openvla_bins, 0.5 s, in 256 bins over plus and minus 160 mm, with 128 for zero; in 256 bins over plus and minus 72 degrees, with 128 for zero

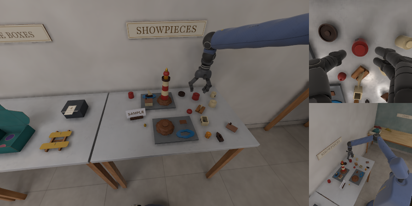R 337 -103 916, 0 73 69, 100 2 -3, 70, tips 0 -47 177, 15 45 178, -15 45 178. Base. Camera 650, 0 -72 -69

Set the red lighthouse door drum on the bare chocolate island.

124 149 147 128 128 128 117 128 128 128 128 128 128 128 128 128 128 128 128
